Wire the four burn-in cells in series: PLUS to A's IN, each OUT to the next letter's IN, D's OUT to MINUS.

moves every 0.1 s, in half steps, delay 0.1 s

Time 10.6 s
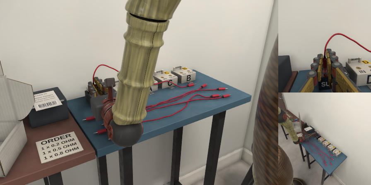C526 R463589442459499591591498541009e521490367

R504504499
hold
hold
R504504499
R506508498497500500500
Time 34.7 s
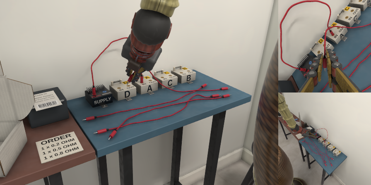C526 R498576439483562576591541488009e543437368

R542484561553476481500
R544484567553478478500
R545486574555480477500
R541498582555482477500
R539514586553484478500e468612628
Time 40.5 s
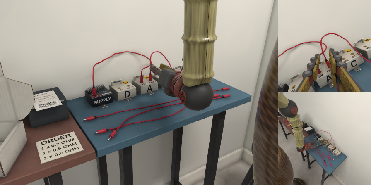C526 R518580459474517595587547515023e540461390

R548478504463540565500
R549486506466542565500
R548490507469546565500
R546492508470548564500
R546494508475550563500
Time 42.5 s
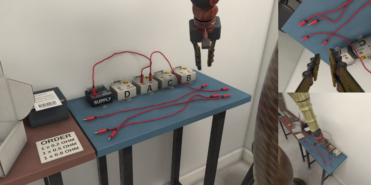C526 R560578466519589541404508527023e566420400

R541512505483574535500
R541516505484574532500
R537520503485570526500
R533522501484562522500
R527524500484558519500
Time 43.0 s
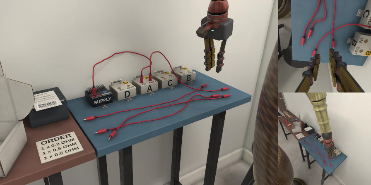C526 R570583468511598517441493580023e573417421

R521528502486552518500
R517532500485550516500
R514532499488544514500
R507532500493528510500
R503526498496512505500
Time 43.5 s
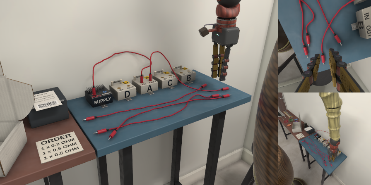C526 R575592469502600501481499598023e580424434

R499512498
R499500498
hold
hold
hold
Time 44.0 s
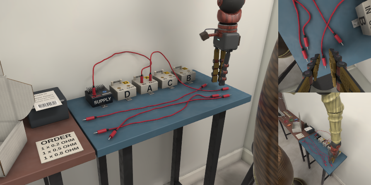C526 R575595469500600500484500599023e580426435

hold
R498496497
hold
hold
hold
R511508494500486500500
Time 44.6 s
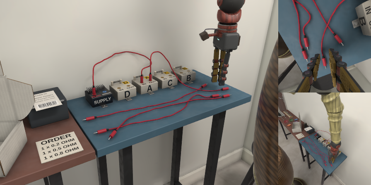C526 R575595469500600500484500599023e580426435

R520522493500472500500
R518532494500476500500
R509532498502488499477
R502522499
hold
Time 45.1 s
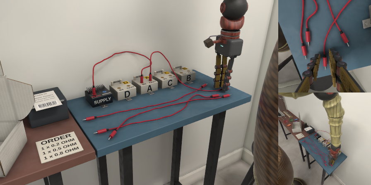C526 R578602468501600500469500595023e582432437

hold
hold
R499500498
hold
hold
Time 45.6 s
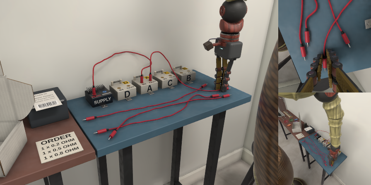C526 R578602468501600500469500595009e582433437

R499480498502502503500
R497464500503504508500
R496458501507508512500
R494464499510512517500
R496466501512512519500
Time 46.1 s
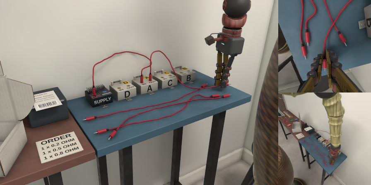C526 R577597468495600503474495596009e585427433

R494466502512512519500
R491468502513514520500
R488466504515516526500
R486460508515520531500
R484456509517524537500
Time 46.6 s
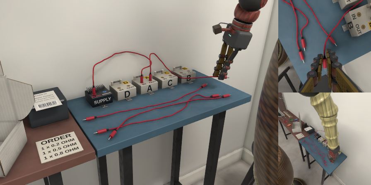C526 R575589470477596517489480597009e593426414

R478456511519526543500e532516442
R472454513520528547500
R469456518518530551500e526522478
R465458521517530552500e522522503
R463462525517530552500e518528521
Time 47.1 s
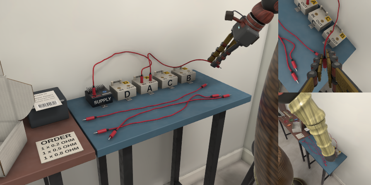C526 R568578474449576540524468592009e600430404

R462466526517530552500e509542523
R458470524515528554500e502552533
R452472523516526555500
R445476531516526555500
R443494530513524555500
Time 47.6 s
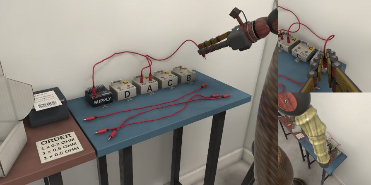C526 R557570483435541564560476577009e599443410

R449518528514522552500
R455538521515520546500
R467554512513518538500
R478564504511516532500
R488564497507510522500
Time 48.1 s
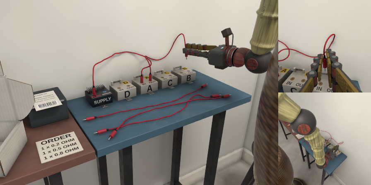C526 R547577491438507579578495562009e590474414

R492552493
R496528495
R498510494
hold
hold
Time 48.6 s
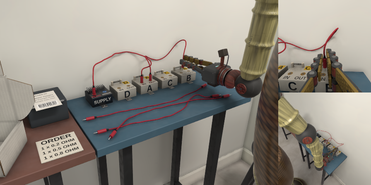C526 R546587490441501581581500559009e588483414

hold
hold
R500498497
R500498497
hold
hold
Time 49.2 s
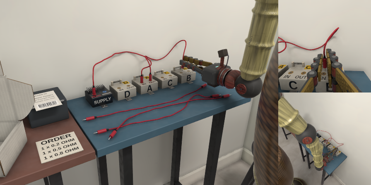C526 R545587490441501580580500559009e588484415

hold
R496498495
R495500494501500502500
R497502492
R497500492503500500500
R498502494
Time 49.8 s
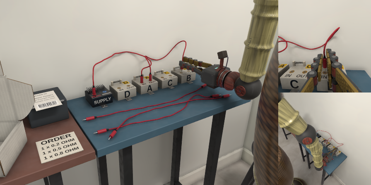C526 R545588490441500581581500559009e588485414

R499506496
R499506498
R498502501
R499504498
R499506496
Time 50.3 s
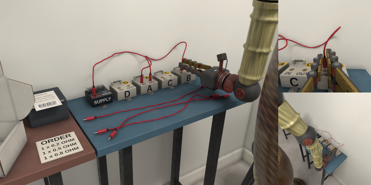C526 R545590490441500581581500559009e588487414

hold
hold
hold
R499504496
R500510493497500500500
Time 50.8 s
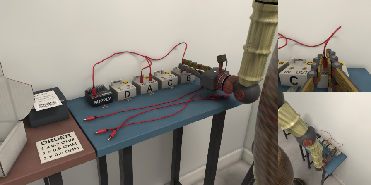C526 R545591490441499581581499559009e588488414

R500516493
R498520491496500498500
R500518490
hold
R499504496497500500500
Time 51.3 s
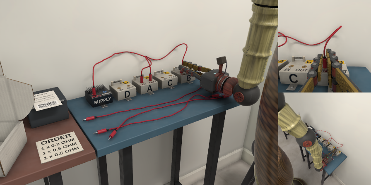C526 R545592490441499581581499559009e587490414

R499494498500500500500
R499492498
hold
R499496498
R499498496
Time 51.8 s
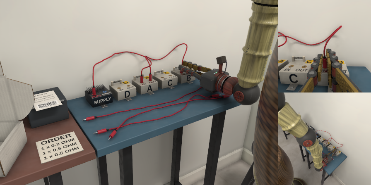C526 R545592490441499581581499559009e587490414

R499498496500500500500
hold
hold
R499500496500500500515
hold
hold
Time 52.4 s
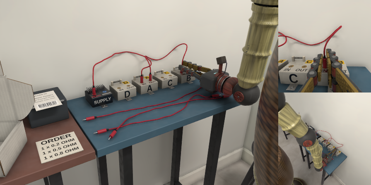C526 R545592490441499581581499559009e587490414

hold
R500494500
R503492498
R511490484
R520490470499500496500
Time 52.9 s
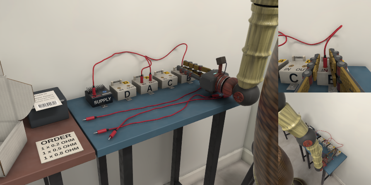C526 R545592489441499581581499559024e588489414

R522486466496492478500
R520482470495482459500
R515480476493474448500
R512482479494470445500
R509480486497470445500
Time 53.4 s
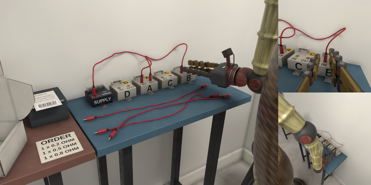C526 R550589482434521572569480569024e596469414

R508482487497468445500
R506484488498466447500
R507484490498466447500
R509486488498466447500
R512486489496466448500
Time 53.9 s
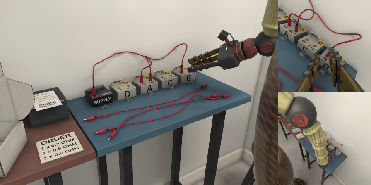C526 R552586478434554552531457585024e597446413

R513490488496464448500
R513494488495462449500
R514496489493462450500
R516502491493464450500
R516506491490462450500
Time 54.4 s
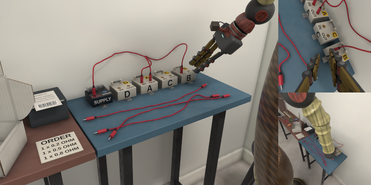C526 R556585475451582530482457589024e591430414

R514510492489462451500
R510510497490468460500
R506510495492474469500
R505508494491478472500
R505508494491478474500
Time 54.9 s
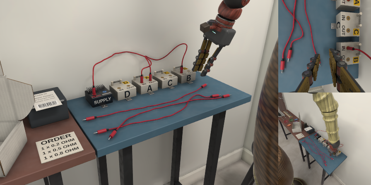C526 R559588474477597512445477580024e580423428

R504510495492480476500
R504512492491482477500
R502510493491482477500
R506512495493484480500
R504516499496490488500
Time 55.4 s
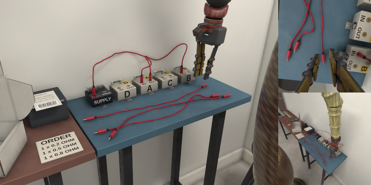C526 R560591474496600502429496570024e571424437

R504518499498496494500
R502510499
hold
hold
hold
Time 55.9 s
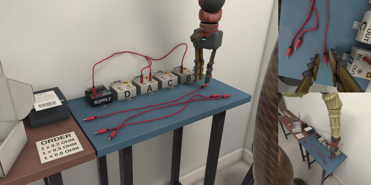C526 R560595474500600500427500568024e569427438

hold
R500506500
R500514500500502500500
R500522497500504500500
R500524500
R500522497
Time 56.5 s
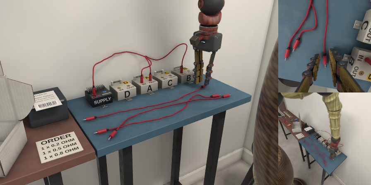C526 R560599474500600500428500569024e569431439

R500514497500500500476
R500506497
R500504497
hold
hold
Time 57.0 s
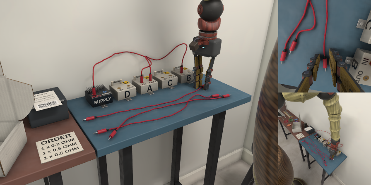C526 R560602474500600500428500570021e569434440

hold
hold
hold
hold
R499480498504504505500
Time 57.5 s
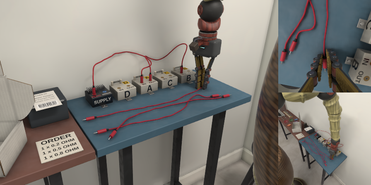C526 R560603474500600500428500570009e569434440

R497464500504508509500
R497462500506512515500
R499472498507514520500
R500478500508516521500
R498478501508518521500
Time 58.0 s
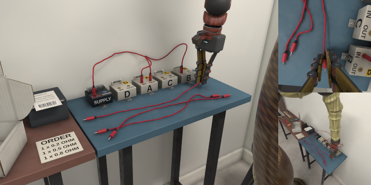C526 R560596474489599505436489576009e575427437

R496476501508520524500
R496474501509522528500
R497474500511524532500
R498474501512528536500
R495470504511532542500
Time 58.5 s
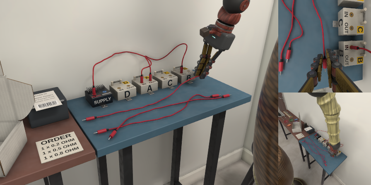C526 R559591475468593517457470585009e587429424

R495468506509536546500
R496468508507538550500
R497468510507536550500
R497468512505536551500
R495468514504536552500
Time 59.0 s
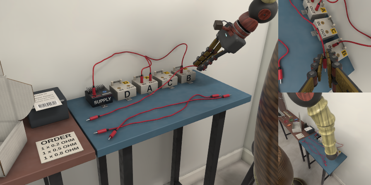C526 R558583478442573538501455589009e598435417

R494472515504534552500
R493474518504534552500
R490476520502532553500
R489478523502532553500
R489482528502530553500
